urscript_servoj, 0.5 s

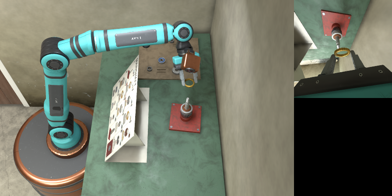R joints -9 7 82 -37 86 84, 764 -22 235, 18 -58 -80, 96 29 1, 47. Base. Camera 653 -892 1399, -5 55 -83, 100 4 -4
servoj([-0.1591, 0.1277, 1.4289, -0.6419, 1.4950, 1.4632])
rq_move(147)
set_base([0.000, 0.000, 0.0000])

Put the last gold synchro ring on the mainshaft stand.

servoj([-0.0785, 0.1099, 1.5239, -0.6511, 1.4006, 1.4613])
rq_move(170)
set_base([0.000, 0.000, 0.0001])
